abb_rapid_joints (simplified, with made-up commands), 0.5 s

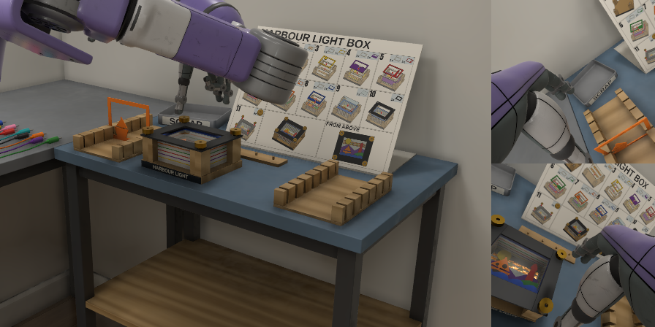R joints 85 35 -72 122 32 -99 81, 480 -73 168, 2 0 -100, 99 -13 3, 96, tips 15 -12 123, 24 105 124, 6 106 125, -10 41 66. L joints 109 62 -79 111 63 -74 52, 541 240 262, 0 0 -100, -100 0 0, 96, tips 15 12 123, 24 -105 124, 6 -106 125, -10 -40 66. Torso joints 457. Base. Camera -519 -898 503, 77 55 -34, 59 -81 2
T_ROB_R: MoveAbsJ [85.2,35.2,-71.8,122.5,32.4,-99.3,81.0], v10, fine, tool0;
T_ROB_R: g_MoveTo 96.0;
T_ROB_R: Set_thumb [15.0,-12.3,123.0];
T_ROB_R: Set_index [24.0,105.4,124.3];
T_ROB_R: Set_middle [5.9,106.3,125.3];
T_ROB_R: Set_ring [-9.9,40.5,66.3];
T_ROB_L: MoveAbsJ [109.1,61.6,-78.9,111.4,62.6,-74.0,51.8], v10, fine, tool0;
T_ROB_L: g_MoveTo 96.0;
T_ROB_L: Set_thumb [15.1,12.3,123.0];
T_ROB_L: Set_index [24.0,-105.5,124.3];
T_ROB_L: Set_middle [5.9,-106.2,125.3];
T_ROB_L: Set_ring [-9.9,-40.0,65.9];
Set_torso [457.1];
Set_base [0.0,0.0,0.0];

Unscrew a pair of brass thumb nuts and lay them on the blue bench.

T_ROB_R: MoveAbsJ [85.0,34.9,-71.5,122.2,33.7,-100.5,82.2], v10, fine, tool0;
T_ROB_R: Set_thumb [14.9,-12.0,123.1];
T_ROB_R: Set_index [24.0,104.4,124.8];
T_ROB_R: Set_ring [-9.9,40.5,66.2];
T_ROB_L: Set_thumb [15.1,12.0,123.1];
T_ROB_L: Set_index [24.0,-104.5,124.8];
T_ROB_L: Set_middle [5.5,-106.2,125.3];
T_ROB_L: Set_ring [-10.0,-40.3,66.6];
